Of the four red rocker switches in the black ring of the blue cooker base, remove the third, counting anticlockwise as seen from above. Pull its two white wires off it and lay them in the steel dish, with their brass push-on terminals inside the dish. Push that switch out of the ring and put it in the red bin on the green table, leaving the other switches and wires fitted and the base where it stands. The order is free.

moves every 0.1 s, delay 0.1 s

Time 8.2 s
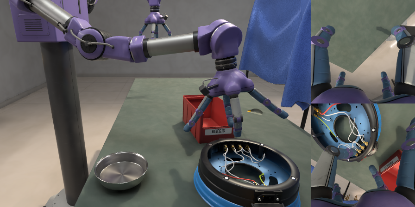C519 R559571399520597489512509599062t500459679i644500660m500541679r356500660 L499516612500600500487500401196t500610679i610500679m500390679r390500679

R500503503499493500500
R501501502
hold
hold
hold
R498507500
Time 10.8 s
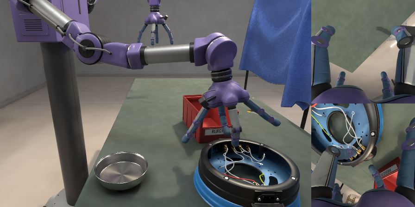C519 R558577400521597489504510599057t500461679i643500660m500538679r357500660 L499516612500600500487500401196t500610679i610500679m500390679r390500679

Rt500503501
Rt500501502m500501503
Rt500504500m500498501
Rt500504500m500496500
Rt500508497i503500498m500488495r497500498
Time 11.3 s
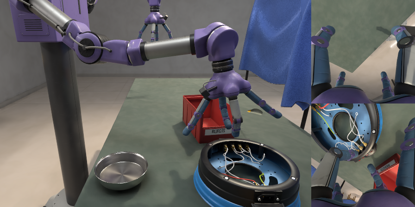C519 R558572400521597490504510599046t500468679i642500661m500533679r358500661 L499516612500600500487500401196t500610679i610500679m500390679r390500679

R500500498t500504500i504500496m500496500r496500496
R500500487t500510501m500490501
R499500474t500508502
R499499467t500511501m500490501
R499499470500502500500t500504498m500494497
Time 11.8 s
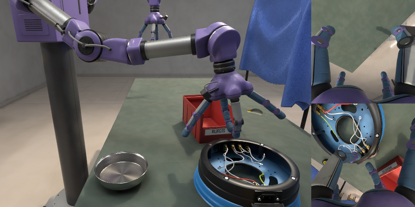C519 R558572395521597490504510599024t500479679i645500658m500523679r355500658 L499516612500600500487500401196t500610679i610500679m500390679r390500679

R500500482503513499500t500513493i496500504m500482490r504500504
R500500493505527497500t500503498i500500501m500496498r500500501
R500500499507538496500t500510495i496500504m500487493r504500504
R500500500509544495500t500514492i494500505m500481488r506500505
R500500500510546495500t500519488i491500507m500475482r509500507
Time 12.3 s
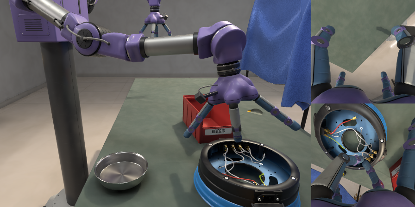C519 R558572386520597489530504595001t500489675i645500659m500510674r355500659 L499516612500600500487500401196t500610679i610500679m500390679r390500679

R500500500510546495500t500494505i499500500m500509506r501500500
R500500500510547495500t500492504i506500495m500509505r494500495
R500500500510547495500t500494503i503500498m500507504r497500498
R500500500508540496500t500499500i505500496m500502501r495500496
R500500500506528497500t500509495i499500501m500489494r501500501
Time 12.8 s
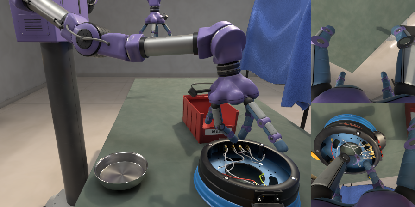C519 R558572386521597489594483529007t500486678i643500660m500514677r357500660 L499516612500600500487500401196t500610679i610500679m500390679r390500679

R500500501504515498500t500516491i496500503m500479487r504500503
R500500500501506499500t500514491i492500506m500480486r508500506
R500500500500501500500t500507496i492500506m500489493r508500506
Rt500500499i492500506m500498499r508500506
Rt500494502i492500505m500507503r508500505
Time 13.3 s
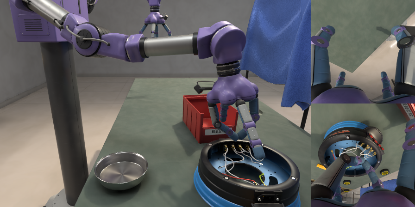C519 R558572386521597489598479501000t500493675i637500665m500507673r364500665 L499516612500600500487500401196t500610679i610500679m500390679r390500679

R500501500t500494502i496500503m500507503r504500503
R499504501499500500500t500494503i505500496m500508504r495500496
R499506503t500494502i514500489m500506503r486500489
R499508504499500500500t500496502i514500489m500505502r485500488
R499509504499500500500t500499500m500500499r490500492
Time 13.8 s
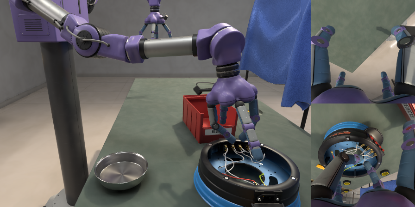C519 R557573387521597489598479501009t500486677i633500668m500514677r367500668 L499516612500600500487500401196t500610679i610500679m500390679r390500679

R499509504498500500500t500508496i500500501m500489494r500500501
R499508504t500503498i501500499m500496498r499500500
R499507504499500500500t500510494i495500504m500485491r505500504
R499505502t500515490i493500505m500478485r505500504
Rt500517489i492500506m500476482r509500507
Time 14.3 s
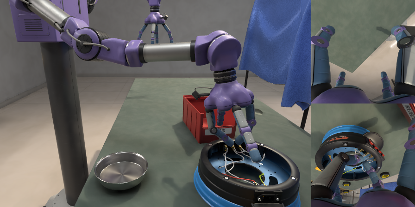C519 R557578389520597486598480502001t500489675i643500660m500510674r356500660 L499516612500600500487500401196t500610679i610500679m500390679r390500679

Rt500511492i492500506m500484488r509500506
Rt500505497i492500505m500492495r510500507
Rt500499500i492500505m500501500r509500506
Rt500493503i492500505m500510505
Rt500492503i492500505m500510505r496500497
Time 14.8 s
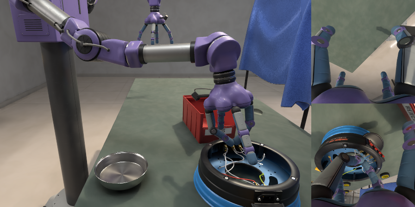C519 R557578389520597486598480502000t500491674i631500669m500506672r375500674 L499516612500600500487500401196t500610679i610500679m500390679r390500679

Rt500495502m500507503r491500494
Rt500507496i499500500m500490494r489500492
Rt500518489i501500500m500475483r490500493
Rt500520488i498500501m500473481r495500496
Rt500512492i493500504m500482487r498500499
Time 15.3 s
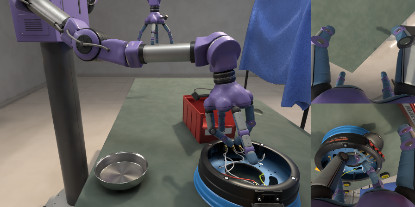C519 R557578389520597486598480502000t500491673i624500672m500506671r372500672 L499516612500600500487500401196t500610679i610500679m500390679r390500679

Rt500506496i491500504m500491494r503500502
Rt500499500i491500504m500499499r505500503
Rt500494503i491500504m500508504r507500504
Rt500491504m500512506r498500499
Rt500495502i506500498m500508504r490500493
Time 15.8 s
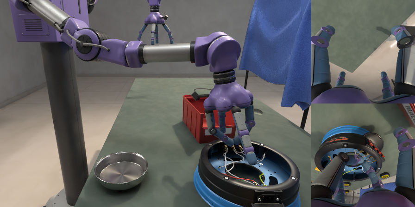C519 R557578389521597486598480502000t500489674i614500677m500507672r379500676 L499516612500600500487500401196t500610679i610500679m500390679r390500679

Rt500507496i512500494m500490494r485500491
Rt500519488i511500495m500474482r489500493
Rt500519488i503500498m500473481r494500496
Rt500512492i495500502m500483487r500500499
Rt500505496i491500504m500492494r507500504
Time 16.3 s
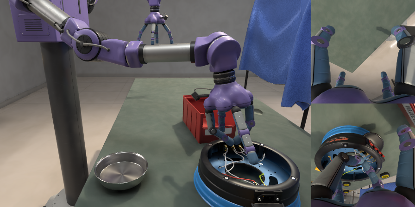C519 R557578389520597486598480502000t500491672i623500674m500505670r368500669 L499516612500600500487500401196t500610679i610500679m500390679r390500679

Rt500499500i491500504m500500499r508500505
Rt500493503i491500504m500508504r508500505
Rt500491505i496500502m500512507r507500504
Rt500495503i507500497m500508505r498500498
Rt500508496i514500494m500491494r494500496
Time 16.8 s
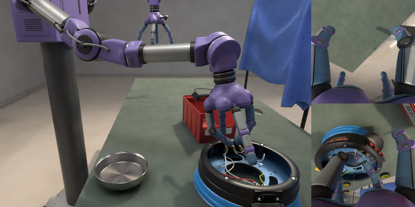C519 R557578389520597486598480502006t500486675i611500679m500511673r378500675 L499516612500600500487500401196t500610679i610500679m500390679r390500679

Rt500519488i511500495m500475482r495500497
Rt500519488i503500498m500473481r502500501
Rt500511492i496500502m500483488r506500503
Rt500505497i491500504m500492495r509500504
Rt500499500i491500504m500501500r509500504
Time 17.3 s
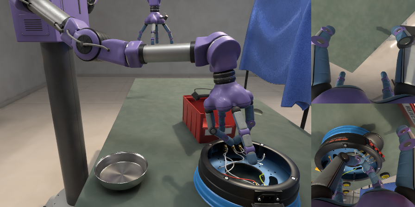C519 R557578389520597486598480502000t500492672i621500675m500505670r377500674 L499516612500600500487500401196t500610679i610500679m500390679r390500679

Rt500493503i491500504m500509505r509500504
Rt500491504i496500502m500513507
Rt500495503i507500497m500508505r495500498
Rt500508496i513500494m500490494r489500494
Rt500519488i511500494m500474482r490500495
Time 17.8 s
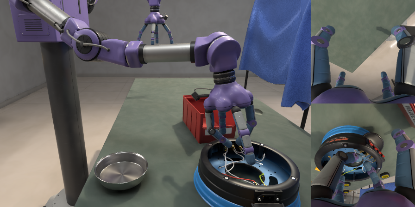C519 R557578389521597486598480502012t500483677i612500679m500515676r387500678 L499516612500600500487500401196t500610679i610500679m500390679r390500679

Rt500520488i503500498m500473481r498500499
Rt500511492i495500502m500483488r505500503
Rt500505497i491500504m500492495r509500504
Rt500499500i491500504m500500499r509500504
Rt500493503i491500504m500509504r509500504
